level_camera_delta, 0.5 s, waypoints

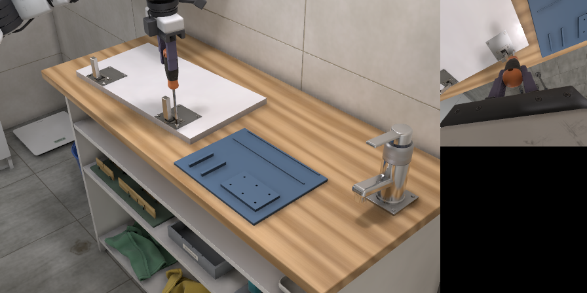R -141 577 1183, 1 100 0, 47 -1 -88, 31. Camera 778, -2 57 82, 100 4 0

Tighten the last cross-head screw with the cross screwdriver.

R502498496499377501491
